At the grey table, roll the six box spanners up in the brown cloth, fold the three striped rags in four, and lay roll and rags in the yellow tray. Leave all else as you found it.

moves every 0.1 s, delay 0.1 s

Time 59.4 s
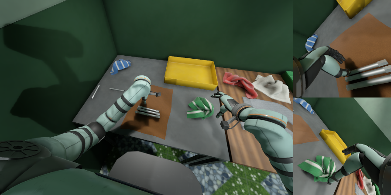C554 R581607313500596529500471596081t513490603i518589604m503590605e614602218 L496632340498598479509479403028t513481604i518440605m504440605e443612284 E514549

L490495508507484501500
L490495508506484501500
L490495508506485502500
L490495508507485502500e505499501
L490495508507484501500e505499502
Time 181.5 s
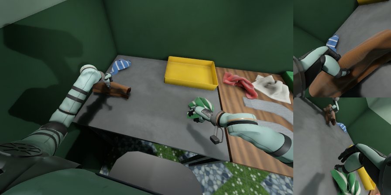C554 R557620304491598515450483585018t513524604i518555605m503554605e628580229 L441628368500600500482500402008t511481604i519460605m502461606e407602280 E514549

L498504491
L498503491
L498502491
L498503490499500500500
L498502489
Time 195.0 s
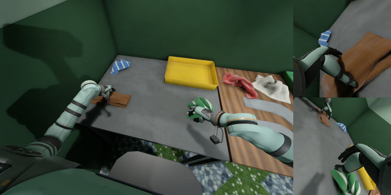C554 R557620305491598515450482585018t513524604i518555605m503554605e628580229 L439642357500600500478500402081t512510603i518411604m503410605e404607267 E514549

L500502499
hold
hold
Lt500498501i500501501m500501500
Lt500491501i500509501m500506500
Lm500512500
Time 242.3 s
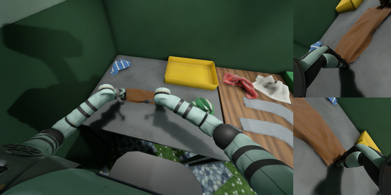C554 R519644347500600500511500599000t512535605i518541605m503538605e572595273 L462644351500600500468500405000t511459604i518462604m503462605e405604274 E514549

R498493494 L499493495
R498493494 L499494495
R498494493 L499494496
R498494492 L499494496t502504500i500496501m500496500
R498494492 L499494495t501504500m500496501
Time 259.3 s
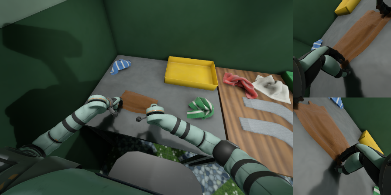C554 R510644322500600500511500599026t513520604i517558605m503559605e572606262 L457640332500600500468500405031t512482604i517439605m503439606e396603260 E514549

R500489499 L503491508
R501487500501500500500 L504490511501500499500
R501487503503500500500 L504490512502500499500
R501487507506499499500 L505491514505500499500
R501489510508499499500 L505493515508500498500
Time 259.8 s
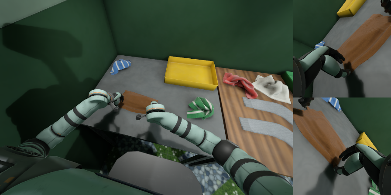C554 R510638324500600503511497599031t513518604i518561605m503561605e572606262 L459636338501600502468503405031t512482604i517439605m503439606e397602265 E514549

R501490512510499499500 L505494515510500497500
R501492513510498499500e507491509 L505496514510500496500
R501494510508498500500 L504497510508500497500
R501495506506499500500 L503497506506500499500
R501497502 L502498503
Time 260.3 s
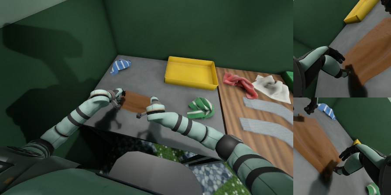C554 R510634331502598520508480598031t513518604i517561605m503561605e575602266 L462634347506598519469520407031t512482604i517439605m503439606e400605264 E514549

hold
hold
hold
R499501500498502500500 L501501501498500500500
R498505502496503501500 L501504504496501501500
R496509504494504501500 L502508507494502502500
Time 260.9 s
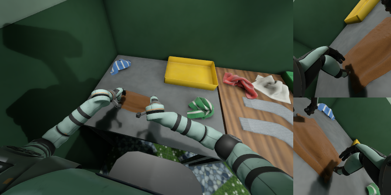C554 R509635331502598519509481598031t513518604i517561605m503561605e574602266 L462635348506598517468518407031t512482604i517439605m503439606e400605265 E514549

R496510506492506501500 L502510508493502503500
R497509504494505501500 L502510506495502502500
R499508501 L501508502497501501500
R500507499499500500500 L501506499
R500506499 L501506499
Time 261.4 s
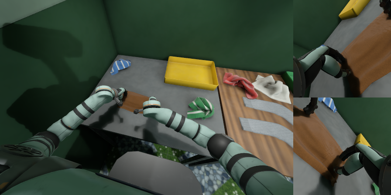C554 R508641333501600509516491598031t513518604i517561605m503561605e568602267 L462641351503600508465509407031t512482604i517439605m503439606e403604271 E514549

R500505499 L501506499
R501505499 L501505499
R501504499 L500504499
R501503499 L500502499
L501501499
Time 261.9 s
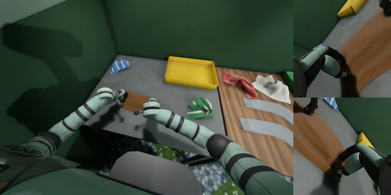C554 R508644333502600509516491598031t513518604i517561605m503561605e567603267 L462644351503600508465509407031t513482604i517439605m503439606e403605271 E514549

hold
hold
Rt500502501i500498500m500497500 Lt501498500i500502500m500504499
Rt500504500i500495500m500495500 Lt501496500i500504500m500506499
Rm500495500
Rt500505500i500495500m500495500 Li500504500m500505500
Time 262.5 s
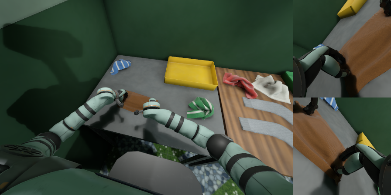C554 R505645335501600508516491598027t513519605i517559605m503559605e565604269 L460645353503600508466508406028t512482604i517441605m503442605e401606273 E514549

Rt500504500i500495500m500494500 Lt500497500i500504500m500504500
Rt500504500i500495500m500494500 Lt500497500m500505500
Rt500504500i500495500m500494500 Lt500497500i500504500m500505500
Rt500504500i500495500m500494500 Lt500496500i500504500m500505500
Rt500505500i500495500m500494500 Li500504500m500505500
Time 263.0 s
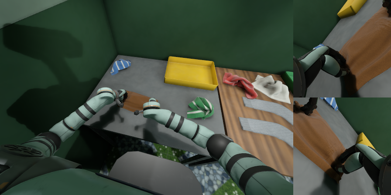C554 R505645335501600508516491598013t512525604i517551605m503550606e565604269 L460645353503600508466508406017t512478604i517447605m503450605e401606273 E514549

Rt500505500i500495500m500494500 Lt500496500i500504500m500505500
Rt500505500i500494500m500494500 Lt500496500i500504500m500505500
Rt500505500i500494500m500494500 Lt500496500i500504500m501505500
Rt500505500i500493499m500493499 Lt500496500i500504500m501506500
Rt500506500i500493498 Lt500496500i500505500m500506499
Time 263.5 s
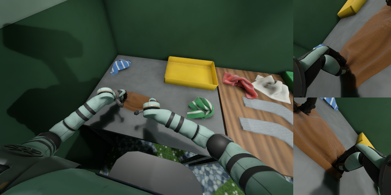C554 R505645335501600509516491598002t512530605i518545606m503543606e565604269 L460645353503600508466509406007t512474604i517452605m503456606e401606272 E514549

Rt500507499m500498499 Lt500496500i500505500
Rt501510497i499494498m501495498 Lt500495500i500505499
Rt502523490i498485493m502491495 Lt500495500i500505499m500502500
Rt504534482i497478488m502486492 L500500499t500494500i500505499
Rt505536479i497476486m501486491 Lt500493500
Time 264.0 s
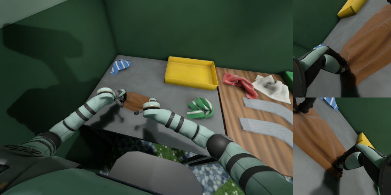C554 R505645335502600509516491598000t512531605i518541605m504540606e565604269 L460645353503600508466509407000t512470605i517458605m503460605e401606272 E514549

Lt500496499i500501500
Lt502482494i499510496m501506497
Lt504470486i497519491m502511494
Lt505463479i496524486m502513492
R501500500t505534480 L501501500t505463479
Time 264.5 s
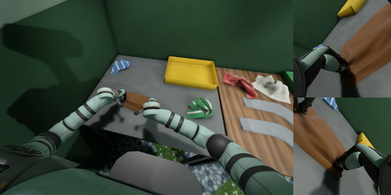C554 R505645335502600509516491598000t512533605i518541605m503539605e565604269 L460645353503600508466509407000t513468605i519459605m503462605e401606272 E514549

R501500501 L501500501
R501500502 L501500502
R502500502 L502500502
R502500502 L502500502
R502500502 L501500502
